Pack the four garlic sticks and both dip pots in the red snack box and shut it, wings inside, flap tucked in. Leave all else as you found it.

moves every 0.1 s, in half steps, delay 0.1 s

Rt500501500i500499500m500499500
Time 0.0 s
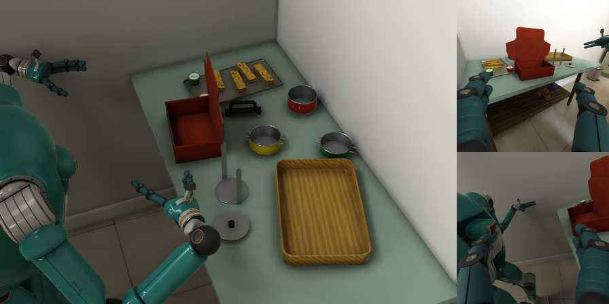C546 R451790505450507586582536545126t500425646i512574647m488574647e423824425 L367803628597509477477498403126t500575645i512426647m488426647e288827578

R513496499500504500500t500509500i500491500m500491500
R531492498500508500500t500512500i500488500m500488500
R556484498500514500500t500511500i500489500m500489500
R578478497500522500500t500508499i500490499m500490499
R594474495500526500500t500506500i500489500m500489500
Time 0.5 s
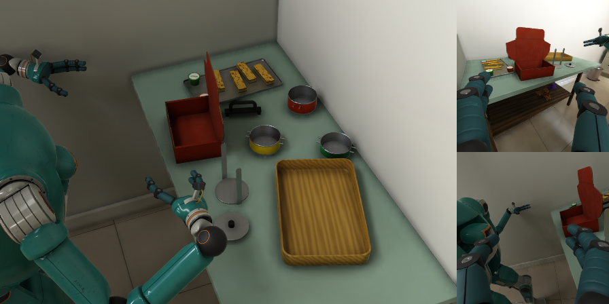C546 R460787504457507590585536538106t500438646i512561647m488561647e426822425 L367803628597509477477498403126t500575645i512426647m488426647e288827578

R599472495500528500500t500506500i500489500m500489500
R599472495500528500500t500506500i500488500m500488500
R594474495500528500500t500507500i500489500m500489500
R576478497500522500500t500508500i500489500m500489500
R553484498500516500500t500508500i500488500m500488500
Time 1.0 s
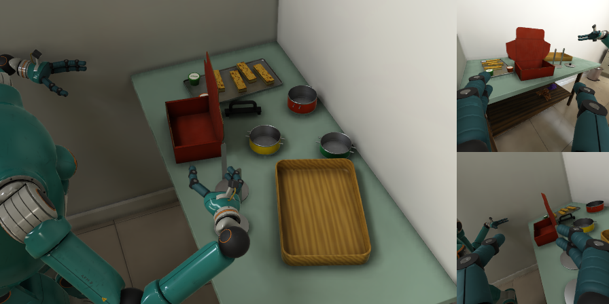C546 R485781503478507597591536518082t500446646i512546647m488546647e436814426 L367803628597509477477499403126t500575645i512426647m488426647e288827578

R530492499500510500500t500509500i500488500m500488500
Rt500509500i500488500m500488500
Rt500509500i500488500m500488500
Rt500511500i500494500m500494500
Rt500512500i500494500m500494500
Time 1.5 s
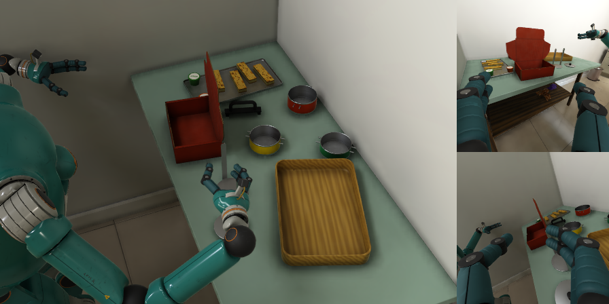C546 R492779503486507599593536511050t500460646i512527647m488527647e439812427 L367803628597509477477499403126t500575645i512426647m488426647e288827578

Rt500512500
Rt500502499i500497499m500497499
Rt500510497i500491497m500491497 L501500498497500500500t500494500i500506500m500506500
Rt500505500i500499500m500499500 L503500492483500503500t500488500i500512500m500512500
Rt500510498i500495499m500495499 L508500486467500506500t500488500i500512500m500512500
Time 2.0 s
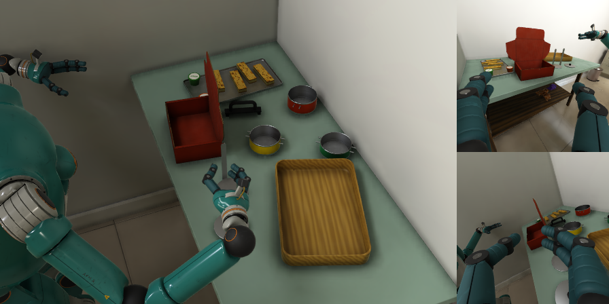C546 R492779503486507599593536511033t500472645i512521646m488521646e439812427 L367803628597509477477498403126t500574646i512427647m488427647e288827578

Rt500500501i500504501m500504501 L512502476451502510500t500490500i500511500m500511500
L515502472440502512500t500493500i500511500m500511500
Ri500504501m500504501 L516502470435502513500t500495500i500511500m500511500
L515502469433502511500t500495500i500511500m500511500
L515502469433502511500t500494500i500511500m500511500
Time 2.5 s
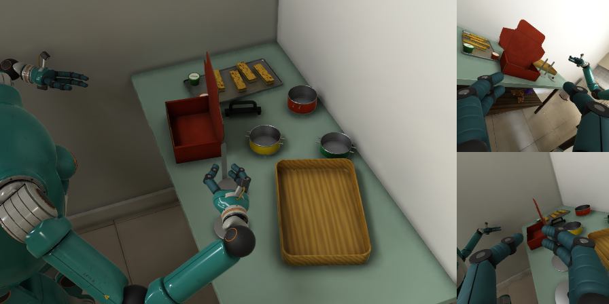C546 R492779503486507599593536511029t500476645i512522646m488522646e439812427 L371804622596506472478453415095t500558646i512446647m488446647e284824576

L515502469434502514500t500492500i500511500m500511500
L515502469434502514500t500492500i500511500m500511500
L515502469433502511500t500491500i500505500m500505500
L516504467433502511500t500491500i500505500m500505500
L516504467434502514500t500491500
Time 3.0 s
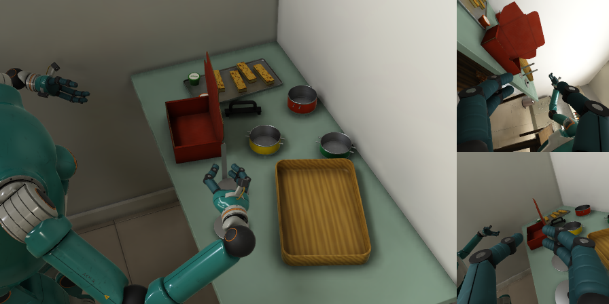C546 R492779503486507599593536511030t500476645i512523647m488523647e439812427 L375804613595497468486407466068t500546646i512461647m488461647e279821572

L515502469434502514500t500501500i500501500m500501500
L515502469435502513500t500492499i500509499m500509499
L515502469435500513500t500496500i500501500m500501500
L516502467435500513500t500490499i500507499m500507499
L516502467432502513500t500499500i500497500m500497500
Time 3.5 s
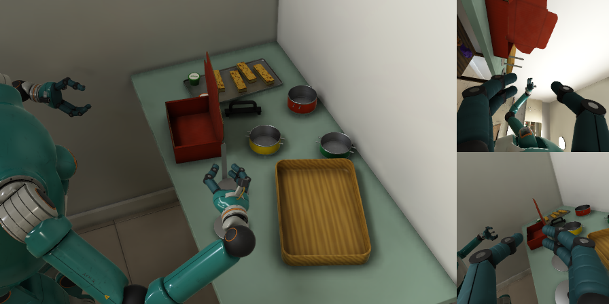C546 R492779503486507599593536511030t500476645i512523647m488523647e439812427 L380804604595490471498404527054t500537646i512467647m488467647e275818567

L516502467432502513500
L515502469435502513500
L516500470435502513500
L522498479433500511500
L536494498435498508500
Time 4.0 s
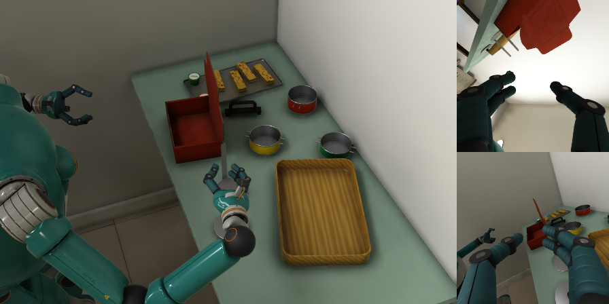C546 R492779503486507599593536511030t500476645i512523647m488523647e439812427 L384804596596484477508438578055t500537646i512465646m488465646e270813563

L559484534440492502500
L579474566443488497500
R502500501 L589470582446484496500
L592468588449484496500
L592468588449482496500
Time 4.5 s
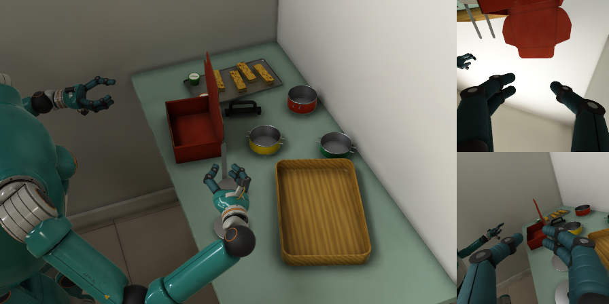C546 R492779503486507599593536511030t500476645i512523647m488523647e439812427 L403798610597476497501489599055t500537646i512465646m488465646e277818579

L590468588447482495500
L590466588447482495500
L591466589449482496500
L591466589449482496500
L590466591449482496500
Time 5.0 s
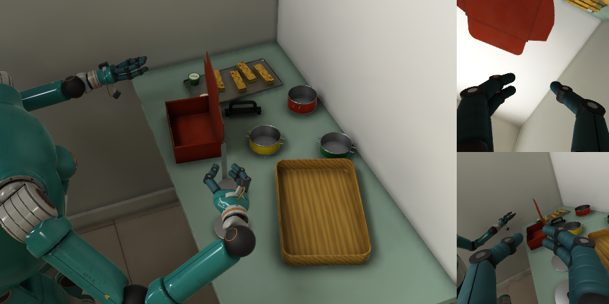C546 R492779503486507599593536511030t500476645i512523647m488523647e439812427 L428789634594476523487537592055t500537646i512465646m488465646e297818609

L590466591449482496500
L590464591447482495500
L588464590447482495500
L584466586447482495500
L567472575445484498500
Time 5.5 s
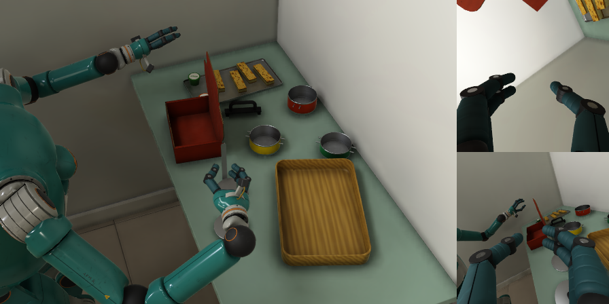C546 R492779503486507599593536511030t500476645i512523647m488523647e439812427 L450781656589487543479573565055t500537646i512465646m488465646e327812627

L535486551441484500500
L473514508438486505500
L420540468436490511500e452496505
L395550450436490514500e431498500
L394550449435490513500e433502494
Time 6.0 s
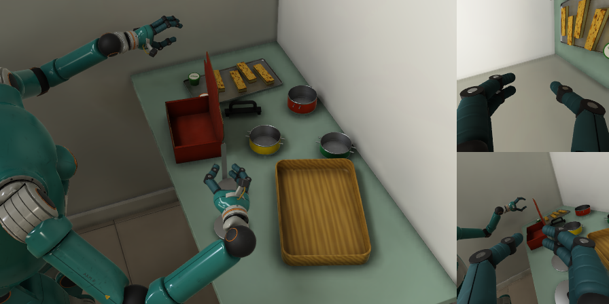C546 R492779503486507599593536511030t500476645i512523647m488523647e439812427 L448784662582522553470595507055t500537646i512465646m488465646e336807632

L393552451435490513500
L393554451434492514500
L394552452435492513500
L393552454435490513500
L393554454434490514500
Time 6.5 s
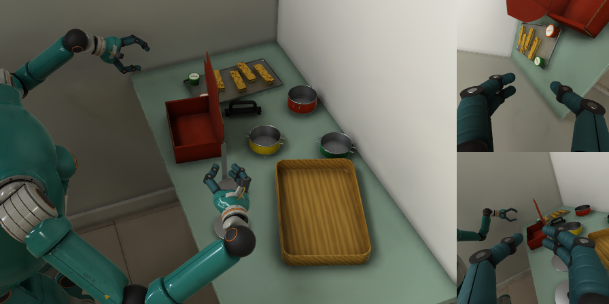C546 R492779503486507599593536511030t500476645i512523647m488523647e439812427 L419799648574558534461577450055t500537646i512465646m488465646e318809628

L393554454434492514500
L393554454435492513500
L394554456435490513500
L398552460436490514500
L409548462443492511500
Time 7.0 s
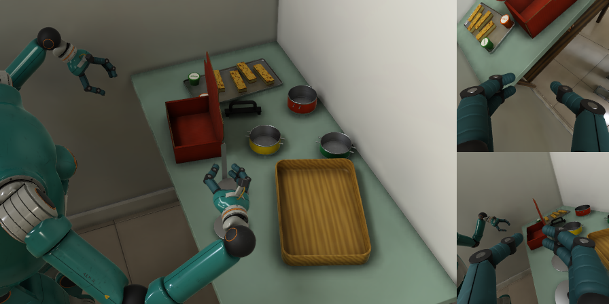C546 R492779503486507599593536511030t500476645i512523647m488523647e439812427 L390814635564577497460529413055t500537646i512465646m488465646e300814616

L432536471458494507500e449496461
L458524483474496506500e457482482
L482510494488498504500e476484495
hold
hold
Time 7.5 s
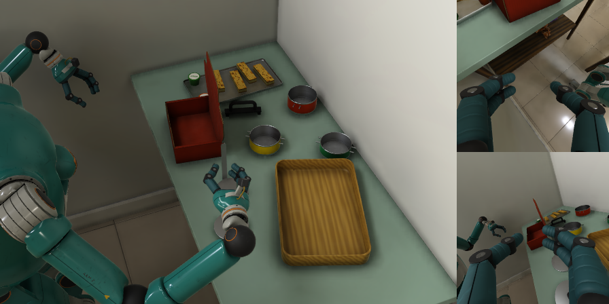C546 R492778503486507599593536511030t500476645i512523647m488523647e439812427 L377821629561576477463502407055t500537646i512465646m488465646e288813607

hold
R500494500 L500496500e492490504
R498476499501500498500e500480500 L500482500501500498500e476458510
R496454499502500497500e495454497 L502462501502500497500e464428516
R496444499501500496500e491436496 L502452501e466414517
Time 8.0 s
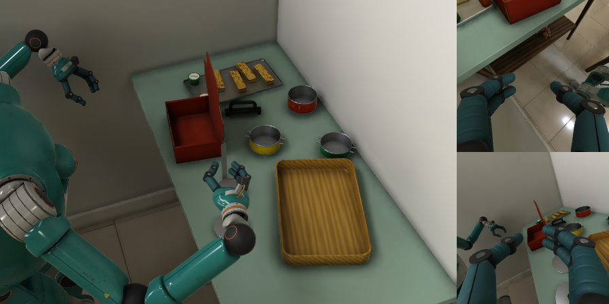C546 R492774503486506599593535511030t500476645i512523647m488523647e439811427 L377818629561576478463503407055t500537646i512465646m488465646e286809608

R500458500e488436499 L500458500e470420515
R502480501499500502500e488452504 L498474499499500502500e475434514
R503506502498500506500e490478503 L496496499498500503500e479450512
R504518501 L496508499498500503500e487472508
hold
